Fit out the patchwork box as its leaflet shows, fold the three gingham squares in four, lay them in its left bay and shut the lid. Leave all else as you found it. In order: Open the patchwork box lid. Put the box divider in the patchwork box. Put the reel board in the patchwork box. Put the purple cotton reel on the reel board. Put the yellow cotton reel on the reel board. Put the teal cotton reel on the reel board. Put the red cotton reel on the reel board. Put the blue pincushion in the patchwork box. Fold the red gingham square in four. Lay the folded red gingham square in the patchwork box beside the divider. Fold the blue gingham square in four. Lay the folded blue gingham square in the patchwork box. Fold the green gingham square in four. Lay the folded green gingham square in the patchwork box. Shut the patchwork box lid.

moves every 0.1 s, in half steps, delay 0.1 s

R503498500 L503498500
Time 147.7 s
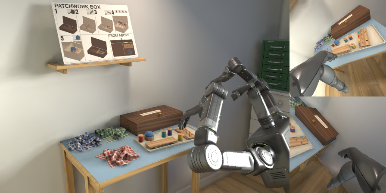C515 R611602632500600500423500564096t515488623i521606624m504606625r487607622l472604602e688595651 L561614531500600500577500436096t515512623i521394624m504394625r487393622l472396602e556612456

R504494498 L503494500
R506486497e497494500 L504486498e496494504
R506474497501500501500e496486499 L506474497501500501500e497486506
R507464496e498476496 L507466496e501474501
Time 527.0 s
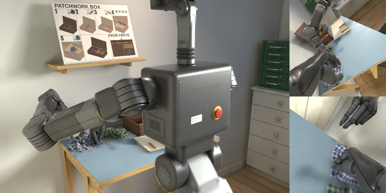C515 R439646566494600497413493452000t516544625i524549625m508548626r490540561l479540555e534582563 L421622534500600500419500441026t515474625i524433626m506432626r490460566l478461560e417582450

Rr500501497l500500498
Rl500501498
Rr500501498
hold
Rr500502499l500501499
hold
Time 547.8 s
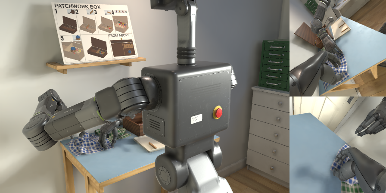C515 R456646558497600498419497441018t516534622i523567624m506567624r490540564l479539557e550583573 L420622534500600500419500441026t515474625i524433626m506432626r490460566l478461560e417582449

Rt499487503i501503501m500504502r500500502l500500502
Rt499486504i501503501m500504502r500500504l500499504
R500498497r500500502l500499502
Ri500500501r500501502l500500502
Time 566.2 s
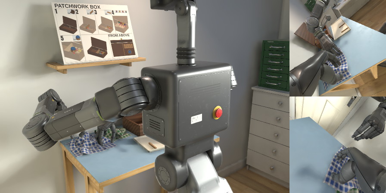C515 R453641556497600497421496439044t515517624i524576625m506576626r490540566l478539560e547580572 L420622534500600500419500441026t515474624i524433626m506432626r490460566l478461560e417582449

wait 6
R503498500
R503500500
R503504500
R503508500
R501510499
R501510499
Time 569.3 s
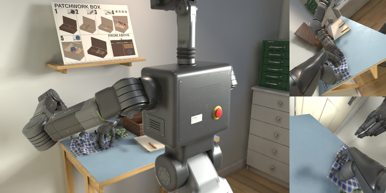C515 R452646556497600497421496439028t515527624i523570625m506570625r490540565l479539558e547583571 L421622534500600500419500441026t515474625i524433626m506432626r490460566l478461560e417582449

Rt500503500i500498500m500498500
Rt501509498i500496499m500496499r500501498l500500498
Rt500497501i500500499m500501500r500500501l500500501
Rt500494501i500501500m500502500r500500501l500500501
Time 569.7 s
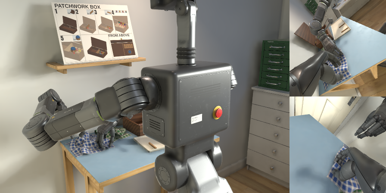C515 R452646556496600497421495439023t515529623i523568625m506567625r490540565l479539559e547583571 L421622534500600500419500441026t515474624i524433626m506432626r490460566l478461560e417582449

Rm500502501
Rt500494501i500501501
Rt500496501
Rt500500501i500499500m500498500
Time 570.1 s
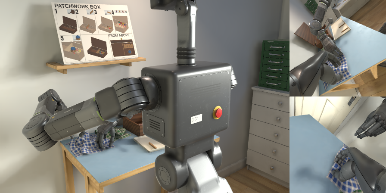C515 R452646556496600497421495439029t515525624i524569625m506569625r490540566l478539560e547583571 L420622534500600500419500441026t515474625i524433626m506432626r490460566l478461560e417582449

R501500499t500502500m500499500
R501500499500500503500t500509498i500496499m500496499r500500498l501500499
Rt500501499i500499500m500499500r499500500l501500500
R501500499t500501500m500498500r500500501
R500498497499500501500t500499500r500500501
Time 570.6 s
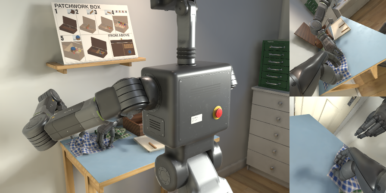C515 R452646556495600497421494439022t515530623i524566625m506566625r490540565l479539559e547584571 L421622535500600500419500441026t515474625i524433626m506432626r490460566l478461560e417582450

Rt501507499i500497499m500497499r500500498l500500499
R501500499499500501500t501514497i499494499m500494498r500500497l500500497
Rt501515496i499493498m500493497r500500497
Rt501511497i499494499r500500497l501500497
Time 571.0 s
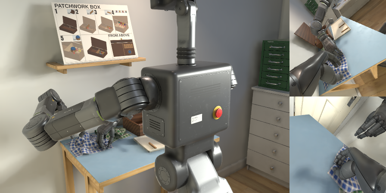C515 R452646555495600496421493439009t516538622i523563624m506562624r490540564l479539558e547584570 L421622535500600500419500441026t515474625i524433626m506432626r490460566l478461560e417582450

R499496499i500495499m500496499r500500497
R500496497499500501500t500503499r500500497l501501498
Rt500503499i500497499m500497500r500500497l500500498
R501498499t500504499i500496500m499497500l500500498
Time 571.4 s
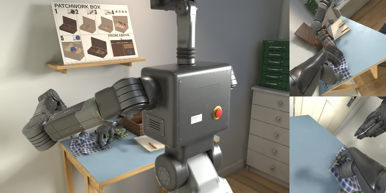C515 R451646555494600495421493439000t516544620i523558623m506557622r490540561l479540555e547584570 L420622534500600500419500441026t515474624i524433626m506432626r490460566l478461560e417582449

R499498499t500504499r500501497l500500498
R498500496t500505498i499496499m500497499l500501498
R498500496t500506498i499495498m500496499
Rr500501499l500501499
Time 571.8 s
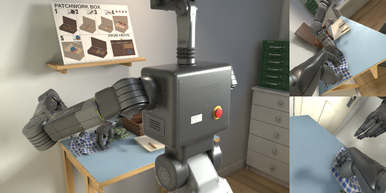C515 R451646555494600495421492439000t516544621i523557624m506556623r490541558l479540553e546584570 L420622534500600500419500441026t515474625i524433626m506432626r490460566l478461560e417582449

Rl500501499
Rt501507498r499501499
Rr499501499l500501499
hold
Rm500496498r500501499
Ri499494498
Rt500507497
hold
R503494500
R503490500
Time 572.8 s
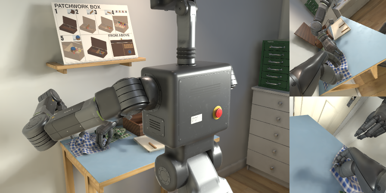C515 R450647554494600495421493439000t516545621i523558624m506555623r490543556l478542551e546585569 L421622534500600500419500441026t515474625i524433626m506432626r490460566l478461560e417582449

R504486498
R506482500
R507482501
R510484501
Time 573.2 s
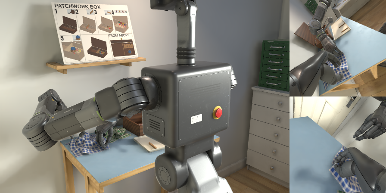C515 R451644554494600495421492439000t516545621i523558624m506555623r490543556l478542551e547584570 L421622534500600500419500441026t515474625i524433626m506432626r490460566l478461560e417582449

R511486500499502501500
R514488500496502504500
R517490502497502506500e522496512
R521490504497502506500
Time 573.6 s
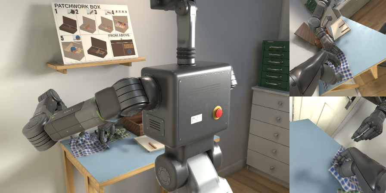C515 R453642555492600494421490440000t516545621i523558624m506555623r490543556l478542551e549583572 L420622534500600500419500441026t515474624i524433626m506432626r490460566l478461560e417582449

R523490505497502503500
R523494502497502503500
R518496501497502503500
R514498502497502503500
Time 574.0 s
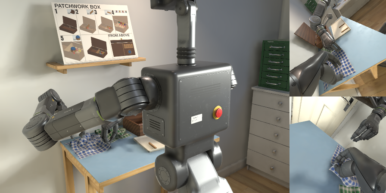C515 R457640555489599492420487441000t516545621i523558624m506555623r490543556l478542551e555583575 L421622534500600500419500441026t515474624i524433626m506432626r490460566l478461560e417582449

hold
hold
hold
hold
R504498498499500501500 L507502498i500499500
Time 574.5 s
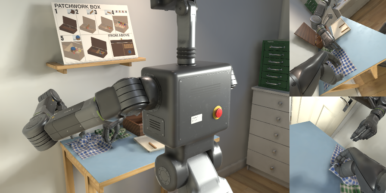C515 R458640556489599491420486442000t516545621i523558624m506555623r490543556l478542551e557583575 L420622534500600500419500441026t515474625i524433626m506432626r490460566l478461560e417582449

R504498498497500503500 L513508495t500506500i500494500m500494500
R504498501497500506500 L520516494501498499500t500511500i500489500m500489500
R504498501495500509500 L525522494501496499500
R504500501493500510500 L528528493501496499500
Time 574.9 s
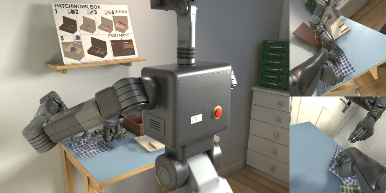C515 R458640556486598490420483442000t516545621i523558624m506555623r490543556l478542551e558584575 L423624534501600500420501441041t515481625i524425626m506425626r490460566l478461560e417583448

R504502501493500510500 L527532495501496499500
R504500501493500510500 L525532496503496497500
R506500500493500510500 L524532498
R506500500493500510500 L520532499501498499500
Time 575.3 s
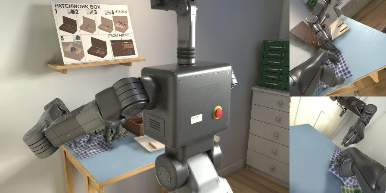C515 R458641556479597485422474443000t516545621i523558624m506555623r490543556l478542551e561588574 L428632533502600502421503438048t515485625i524422626m506422626r490460566l478461560e419587445

R506500500493500510500 L518534501501498499500
R504500501493500510500 L517534502
R504500501495500509500 L517532502
R503500500495500506500 L513524504
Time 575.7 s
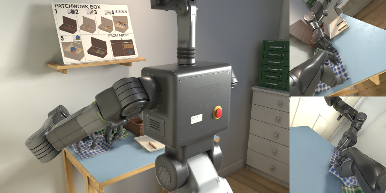C515 R458641556472594480424466445000t516545621i523558624m506555623r490543556l478542551e564592573 L432639533503600502422504438048t515485625i524422626m506422626r490460566l478461560e421590444

R503500500496500504500 L509516503
L504508501
hold
hold
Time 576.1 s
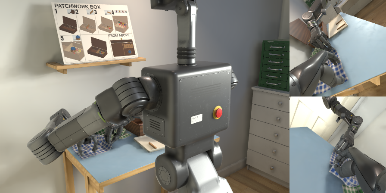C515 R458641556470593478425462446000t516545621i523558624m506555623r490543556l478542551e565594571 L433643534503600502422504437048t515485625i524422626m506422626r490460566l478461560e422592444

hold
L503498500t501496500i500502500m500502500
L506502500t501490499i500505499m500504499r500500499l501500499
L507504501t500496500i500502500m500501500r500499500l501500500
L504506501t500501500i500501500m500501500r500500501
L503506500r500500501
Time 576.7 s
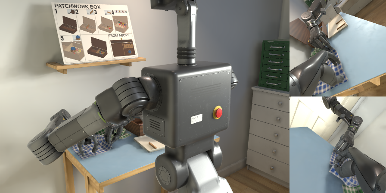C515 R458641556470593478425463446000t516545621i523558624m506555623r490543556l478542551e565594571 L433643534503600502422504438038t515478624i524425625m506424625r490460565l479461559e422592445

L503508500m500501500
L503506500
L503504500
hold
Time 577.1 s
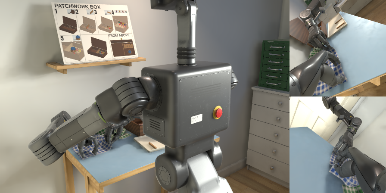C515 R458641556470593478425463446000t516545621i523558624m506555623r490543556l478542551e565594571 L433645534503600502422504438042t515482624i524424626m506424625r490460566l479461560e423593445

hold
Lt500497500i500503500m500502500
L504498501501500499500t500495499i500503499m500502499r500500499
Lt500498500i500502500m500502500
Lt500497500i500502500m500502500
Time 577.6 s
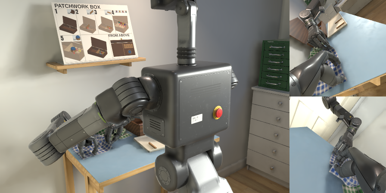C515 R458641556470593478425463446000t516545621i523558624m506555623r490543556l478542551e565594571 L434646534503600502422504438039t515480624i524427625m506426625r490460566l479461560e423593445

Lt501492499i500505499m500504499r500500498l500500498
L504500501t501485497i499508498m500508498r500500497
Lt501484496i499509498m500508498r500500497l500500497
L503498500t501488497i499507499m500507499r500500497
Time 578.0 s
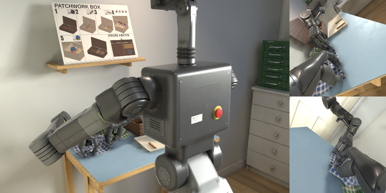C515 R458641556470593478425463446000t516545621i523558624m506555623r490543556l478542551e565594571 L434646534503600503422504438026t516472623i523432624m506431624r490460564l479460558e423594445

L503496500t500493498i500505499m500505499r500500497l501500498
L504496501501500499500t500499500i500503500m500503500r500500497l501499498
Lt499503502i500500501m500500501r500500497l501499498
Lt499506502l500500498
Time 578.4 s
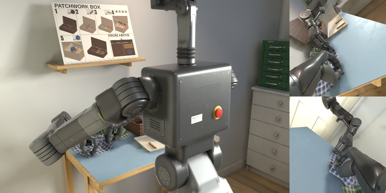C515 R458641556470593478425463446000t516545621i523558624m506555623r490543556l478542551e565594571 L434646535504600503422505438007t516460620i523439623m506438623r490460561l479460555e423594445

Lt499505502i501499501m500499501r500499498l500500498
Lt500504502
Lt500509502i501494501m500495501r500500505l500501504
Lt500509502i500493501m500494501
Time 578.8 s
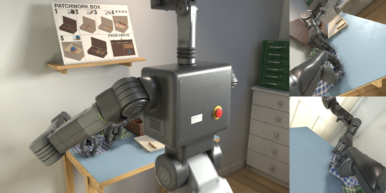C515 R458641556470593478425463446000t516545621i523558624m506555623r490543556l478542551e565594571 L434646535504600503422505438014t515466623i523438624m506437624r491459558l479460553e423594445

hold
Lt500505500r500500502l500500502
Lt500504500r500500502l500500502
Lt500501500i500502500m500502500r500500502
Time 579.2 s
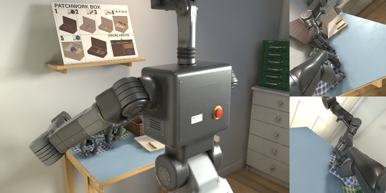C515 R458641556470593478425463446000t516545621i523558624m506555623r490543556l478542551e565594571 L434646535504600503422505438027t515473624i523432625m506431625r491460564l479461558e423594445

Lt500495500
L503500500t501488498i500505499m500504499r499499498l500500498
L504500501t501482496i499507498m500506498r500500497l501500497
L504498501501500499500t501485496i499508498m500507498
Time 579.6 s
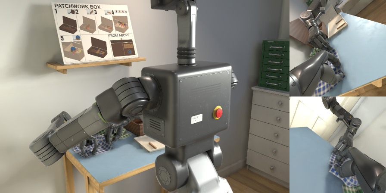C515 R458641556470593478425463446000t516545621i523558624m506555623r490543556l478542551e565594571 L434646535504600503422505438021t515470624i523434625m506434625r490460565l478461559e423594445

Lt501490497m500506498r500500497l501499497
L503496500i500504499r500500497
L504498501501500499500t500501501i500501500m500501500l500500498
Lr500500497l500500498
